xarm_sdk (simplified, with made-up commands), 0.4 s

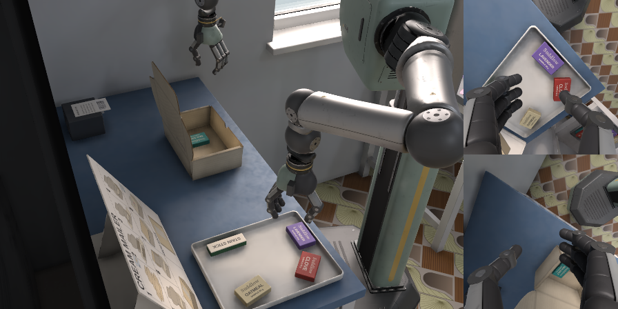R 495 -329 969, -1 0 -100, -82 57 0, 59, tips 0 -39 145, 23 37 146, 0 37 146, -23 38 146. L 340 346 928, 0 -2 -100, -85 53 -1, 58, tips 0 39 144, 23 -38 147, 0 -37 146, -23 -37 147. Base. Camera 599 1220 1820, -9 -78 -62, -99 11 1
right.set_servo_cartesian([495.0, -329.2, 968.7, 179.7, -0.4, -124.6])
right.set_gripper_position(397)
right.move_thumb(0.0, -39.4, 144.6)
right.move_index(23.0, 37.4, 146.5)
right.move_middle(0.0, 37.2, 146.3)
right.move_ring(-23.0, 37.5, 146.4)
left.set_servo_cartesian([339.8, 346.2, 928.1, -179.7, -1.0, -122.1])
left.set_gripper_position(394)
left.move_thumb(0.0, 38.7, 144.5)
left.move_index(23.0, -37.6, 146.6)
left.move_middle(0.0, -37.4, 146.5)
left.move_ring(-23.0, -37.2, 146.7)
base.move(0.0, 0.0, 0.0)

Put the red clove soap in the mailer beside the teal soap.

right.set_gripper_position(402)
right.move_thumb(0.0, -39.7, 144.6)
right.move_index(23.0, 37.8, 146.5)
right.move_middle(0.0, 37.6, 146.4)
right.move_ring(-23.0, 37.9, 146.4)
left.set_servo_cartesian([307.9, 420.9, 903.0, -179.9, -0.9, -114.6])
left.set_gripper_position(398)
left.move_thumb(0.0, 39.1, 144.5)
left.move_index(23.0, -38.0, 146.6)
left.move_middle(0.0, -37.7, 146.5)
left.move_ring(-23.0, -37.5, 146.7)
base.move(0.1, 0.0, 0.0)
